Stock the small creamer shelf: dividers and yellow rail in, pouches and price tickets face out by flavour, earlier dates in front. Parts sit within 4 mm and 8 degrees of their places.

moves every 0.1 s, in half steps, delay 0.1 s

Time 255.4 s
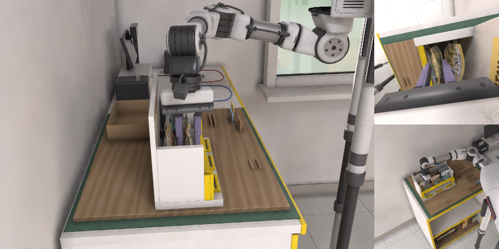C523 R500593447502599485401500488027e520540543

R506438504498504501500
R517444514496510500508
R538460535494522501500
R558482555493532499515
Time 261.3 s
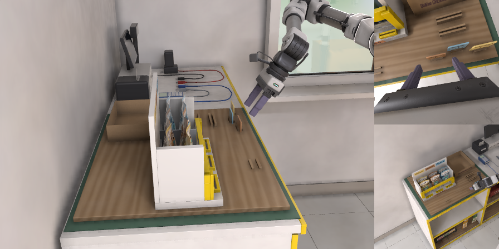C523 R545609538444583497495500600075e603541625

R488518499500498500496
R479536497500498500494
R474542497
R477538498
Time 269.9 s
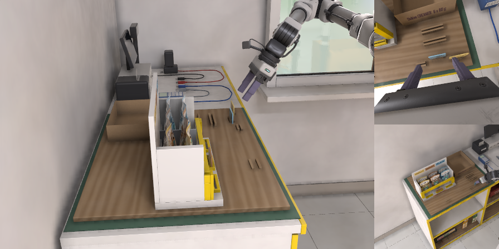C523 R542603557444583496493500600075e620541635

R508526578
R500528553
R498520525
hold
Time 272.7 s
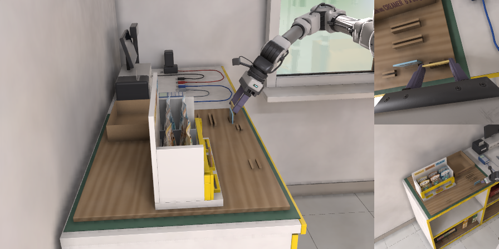C523 R536620572444583496494500600059e629554640

hold
hold
hold
hold
R500482500
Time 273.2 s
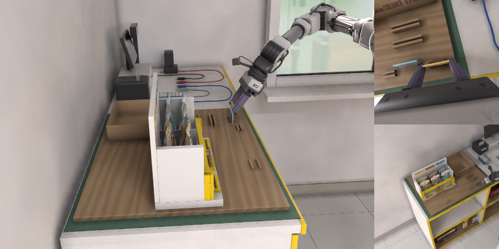C523 R536620572444583496494500600059e629554640

R500462496e501470497
R504444480e490456489
R507440457e478460486
R508448426
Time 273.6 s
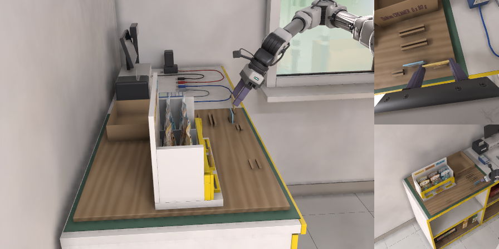C523 R536612570444583496494500600059e628549639

R506460404
R506472389
R504478386
R500484385
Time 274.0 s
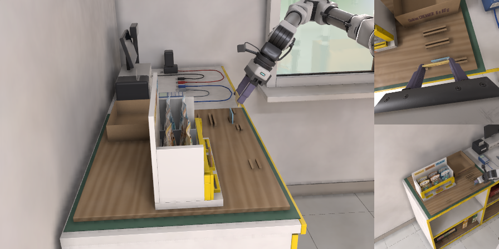C523 R538603546444583496494500600059e610543630

R498488386e405480423
R496492387e408486417
R493492386501500502500e412492411
R489496386e417498402
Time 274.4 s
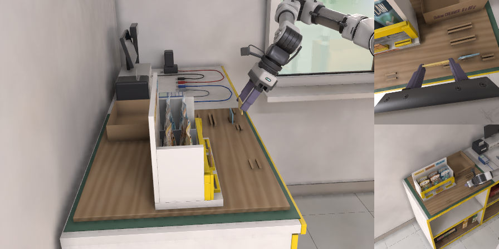C523 R538602526444583496494500600059e595540617

R487496387e426498398
R485498386e435502398
R483500387e443502392
R481502388
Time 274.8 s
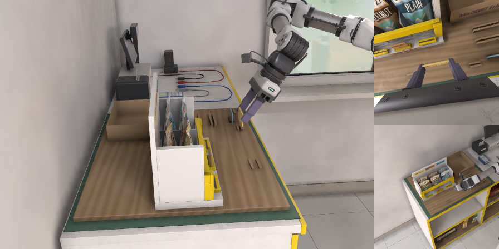C523 R535601499444583497494500600059e576540590

R479502388
R475502388
R471504390
R467508392
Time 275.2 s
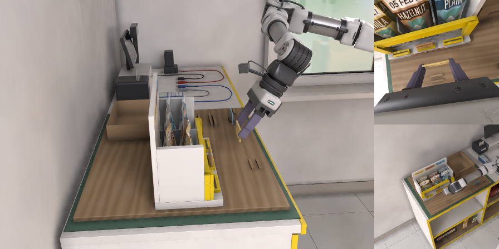C523 R530602478444583497494500600059e570542573

R465510391
R460514395
R457518403
R459524426
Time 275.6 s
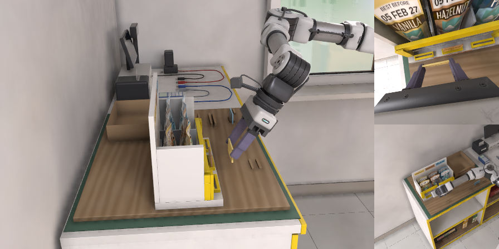C523 R523604456445583497494500600059e568546550

R467526452
R478516477
R490506493
hold
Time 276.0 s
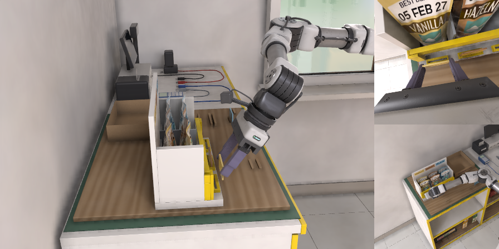C523 R518608447444583497494500600059e568551537

hold
R491508500
R482516499
R482520499
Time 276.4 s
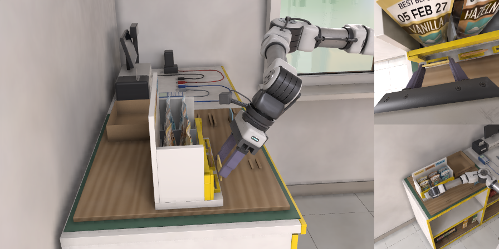C523 R516609447444583496494500600059e568551537

R487520500
R494518501
R498518501
R500516500
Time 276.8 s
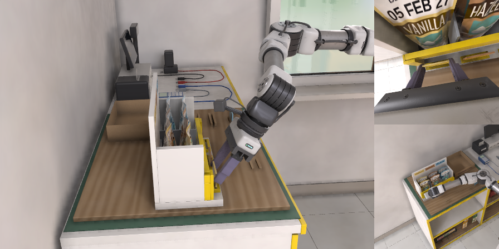C523 R514614447444583496494500600059e568554536

R500516500
R500510500
hold
hold
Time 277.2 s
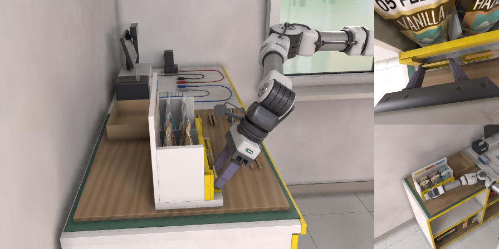C523 R514616447444583496494500600059e568555536

R500502500500500500510
hold
hold
R500500500
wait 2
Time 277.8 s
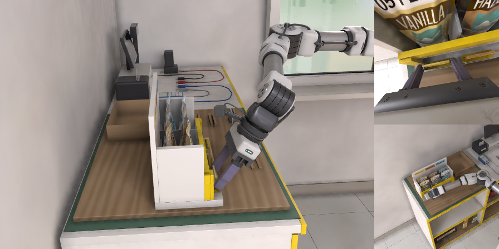C523 R514616447444583496494500600069e568555536

hold
hold
hold
hold
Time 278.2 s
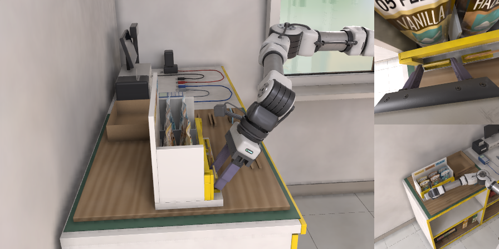C523 R514616447444583496494500600069e568555536

hold
hold
hold
hold
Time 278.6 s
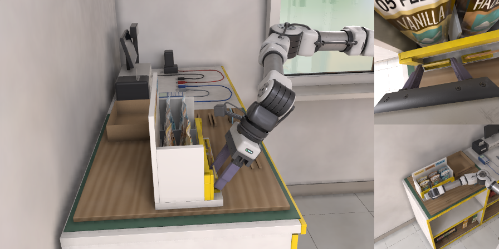C523 R514616447444583496494500600069e568555536

hold
hold
hold
hold
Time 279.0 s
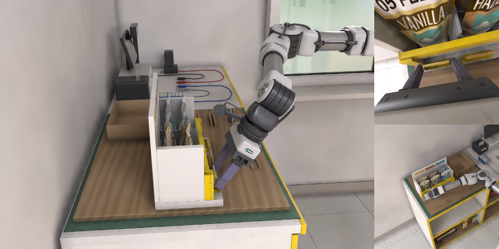C523 R514616447444583496494500600069e568555536

R513482500
R528460503
R536446506
R536446512
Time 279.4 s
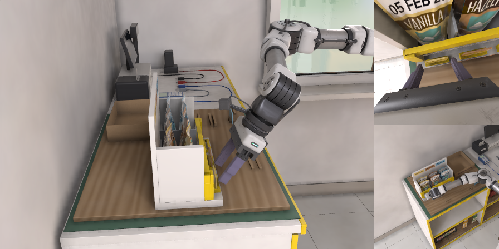C523 R518611447444583496494500600069e568553537

R538454540
R539462570
R535474594
R531482605502502499503
